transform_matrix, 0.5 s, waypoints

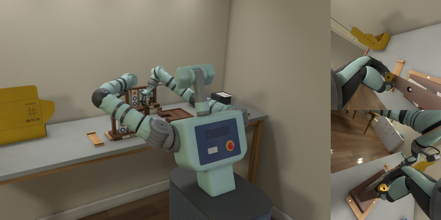R 601 63 974, -1 1 -100, -24 97 1, 19, tips 13 24 104, 18 55 105, 3 57 105. L 601 277 972, -1 0 -100, -45 -90 0, 20, tips 12 -23 104, 18 -56 105, 4 -55 104. Base. Camera -873 755 1526, 82 -46 -34, -48 -88 2
right matrix: -0.971 -0.239 -0.007 0.601 -0.239 0.971 0.012 0.063 0.004 0.013 -1.000 0.974; gripper: 0.019; thumb: 0.013 0.024 0.104; index: 0.018 0.055 0.105; middle: 0.003 0.057 0.105
left matrix: 0.895 -0.446 -0.005 0.601 -0.446 -0.895 0.003 0.277 -0.006 0.000 -1.000 0.972; gripper: 0.020; thumb: 0.012 -0.023 0.104; index: 0.018 -0.056 0.105; middle: 0.004 -0.055 0.104
base: 0.000 0.000 0.000

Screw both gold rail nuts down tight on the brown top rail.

right matrix: -1.000 0.025 -0.004 0.602 0.025 1.000 0.003 0.064 0.004 0.002 -1.000 0.974; gripper: 0.004; thumb: 0.013 0.034 0.101; index: 0.017 0.049 0.103; middle: 0.003 0.053 0.104
left matrix: 0.744 -0.668 -0.006 0.601 -0.668 -0.744 0.003 0.277 -0.007 0.002 -1.000 0.972; gripper: 0.004; thumb: 0.013 -0.035 0.101; index: 0.017 -0.047 0.103; middle: 0.004 -0.051 0.104
